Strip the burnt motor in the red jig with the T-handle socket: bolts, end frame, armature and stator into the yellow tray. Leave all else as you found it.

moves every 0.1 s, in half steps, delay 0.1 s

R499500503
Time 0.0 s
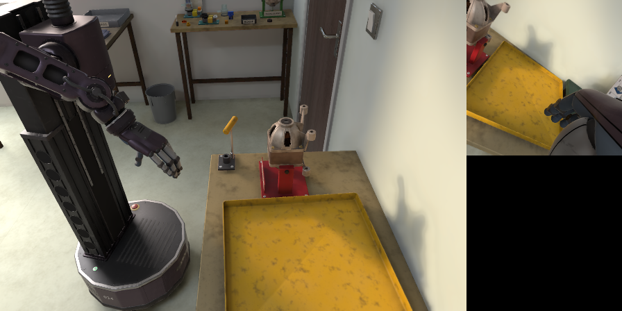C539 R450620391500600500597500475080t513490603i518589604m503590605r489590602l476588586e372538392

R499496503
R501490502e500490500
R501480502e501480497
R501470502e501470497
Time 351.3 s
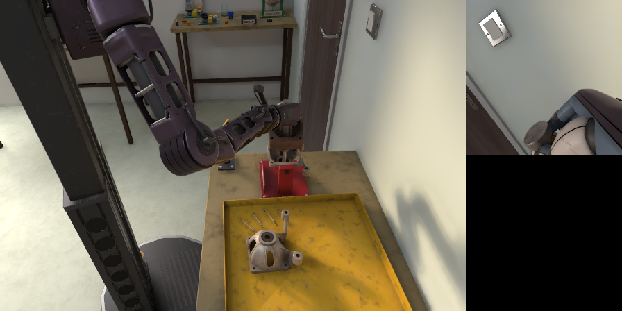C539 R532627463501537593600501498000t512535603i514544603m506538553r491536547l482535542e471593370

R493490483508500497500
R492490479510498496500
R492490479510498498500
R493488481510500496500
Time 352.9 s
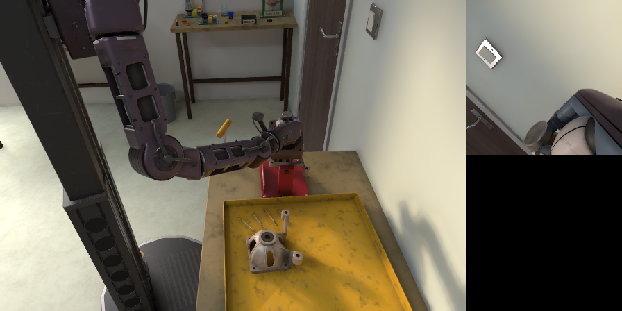C539 R531630452501513599600501499000t511535603i514544603m506538553r491536547l482535542e454601376

R496494501e506500499
R496494501e506500499
R496494499495500497500e506500497
R496494499e506498497
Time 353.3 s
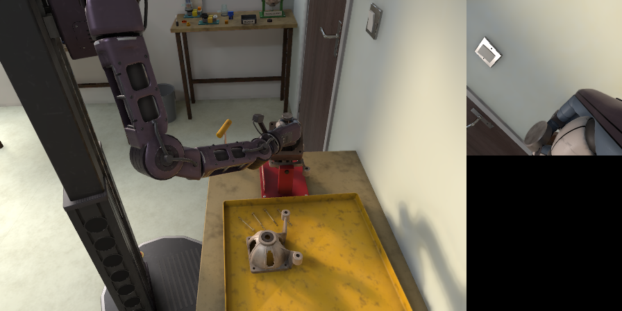C539 R531631452501513599600501499000t511535603i514544603m506538553r491536547l482535542e454601377

R494494501e506500497
R494496501e506500499
R494496501495500497500e506500499
R496494501e506498497
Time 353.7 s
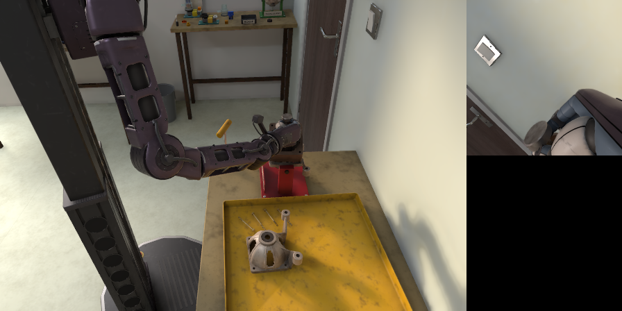C539 R531633453501514599600501499000t511535603i514544603m506538553r491536547l482535542e455601377

Re506500497
R496492499
hold
hold
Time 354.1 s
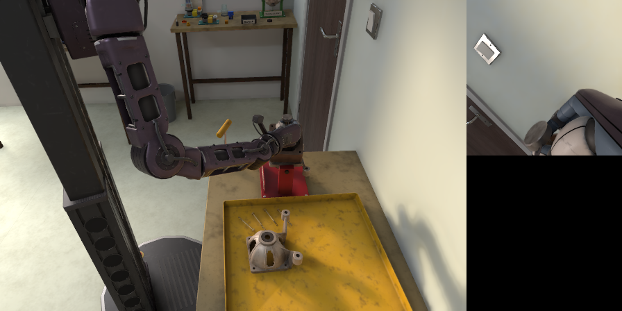C539 R531633453501515599600501499000t511535603i514544603m506538553r491536547l482535542e455602378

hold
R496492499
hold
R494494499496500499500
R494494501
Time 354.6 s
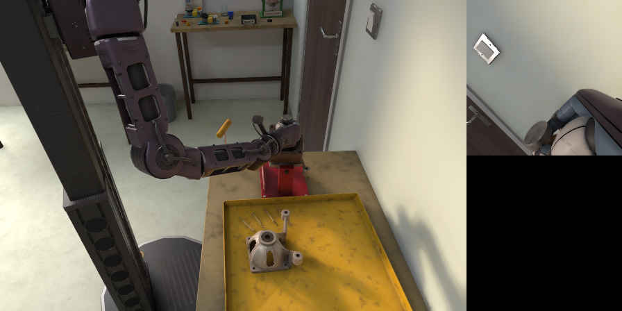C539 R531633453501515599600501499000t511535603i514544603m506538553r491536547l482535542e455602378

R494496501495500497500
R496498501495500497500
R496508499
R498506500496500499500
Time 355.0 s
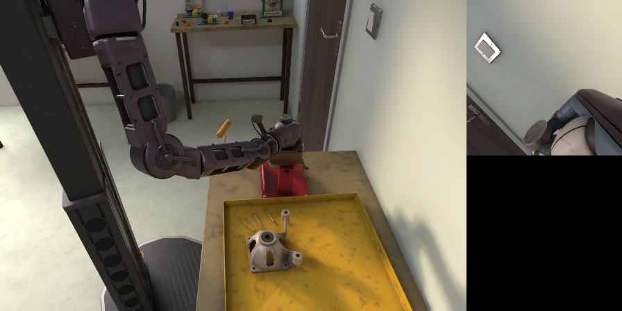C539 R530634453501516599600500499000t512535603i514543603m506538553r491536547l482535542e455602378

R498504500
R496502501
R496506503
R496508503496500501500
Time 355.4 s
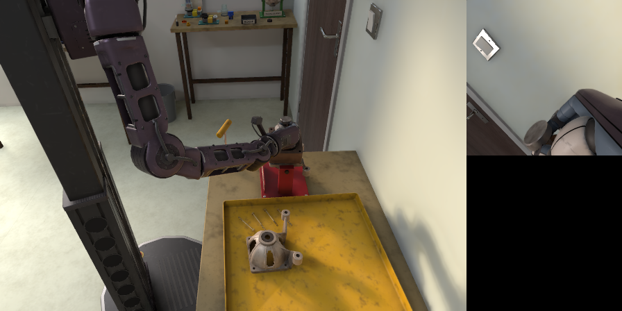C539 R530635453501517598600500499000t512535603i514543603m506538552r491536547l482535542e455602379

R498504502
R498502500498500498500
hold
R498500500498500498500
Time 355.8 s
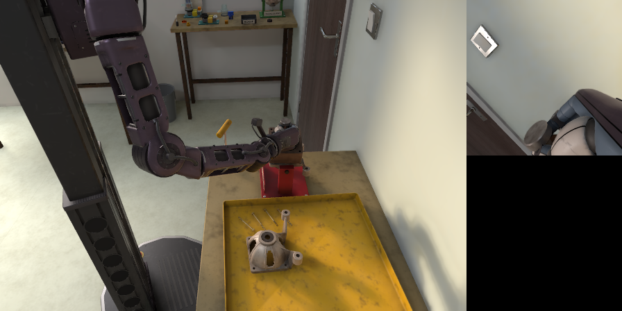C539 R530637454501518598600500499000t512535603i514543603m506538552r491536547l482535542e455602380

hold
hold
hold
R498494498
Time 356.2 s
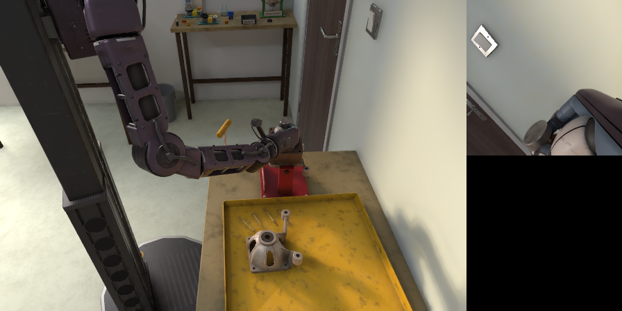C539 R530638454501519598600500499000t512535603i514543603m506538552r491536547l482535542e455602380

R498488500
R498486498
R498482498
R500480498500500500500
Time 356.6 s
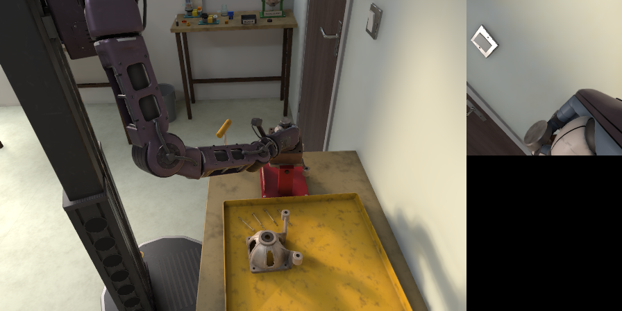C539 R530636453501519598600500499000t512535603i514543603m506538552r491536547l482535542e455602379

R500480498502500500500
R498478498
R498476498500500498500
R498476498500500498500
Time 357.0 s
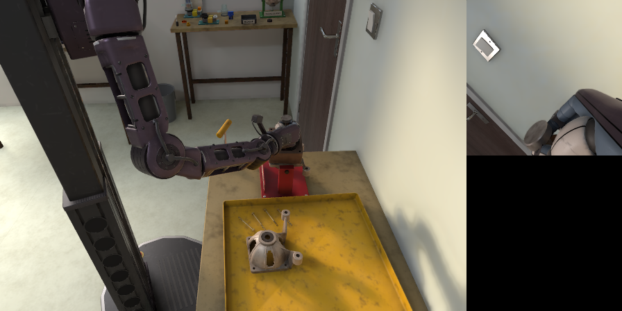C539 R530633453501517599600501499000t512535603i514543603m506538552r491536547l482535542e455601376

R498474498
R496472501500500498500
R498474498
R498478498
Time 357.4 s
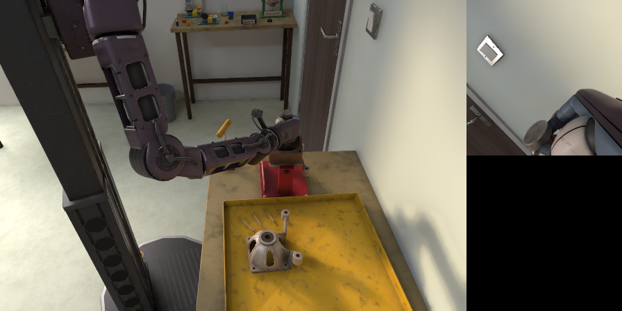C539 R530628453501516599600500499000t512535603i514543603m506538552r491536547l482535542e456599373

R498484500500500498500
R498490500
hold
Rt504527484r500501500
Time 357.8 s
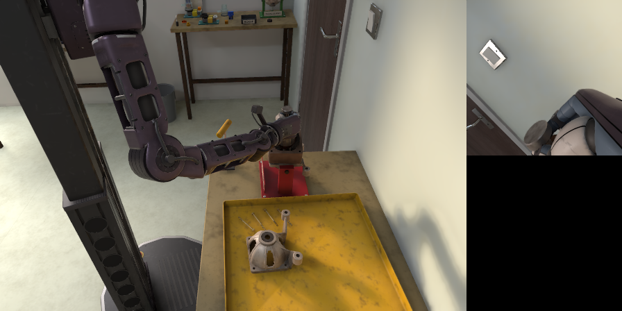C539 R530626453501516599600500499000t512535602i514543603m506538552r491536547l482535542e456599372

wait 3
R496488501
R496480501
R498466500
R498452500
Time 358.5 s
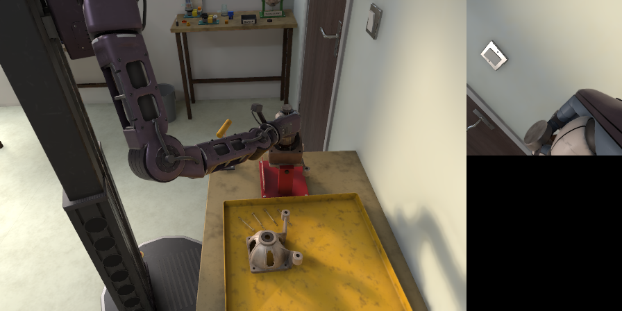C539 R530624453501516599600500499000t512535602i514543603m506538552r491536547l482535542e457598370

R498436500
R498426502
R498420502
R498416502
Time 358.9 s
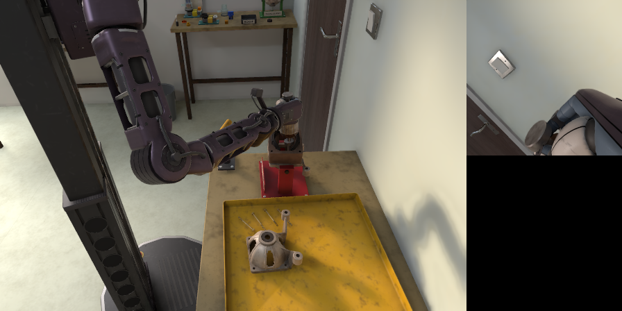C539 R530611453501516599600500499000t510536602i514543603m506538552r491536547l482535542e463591361

R496416501
R496422501
R496442501
R496462503
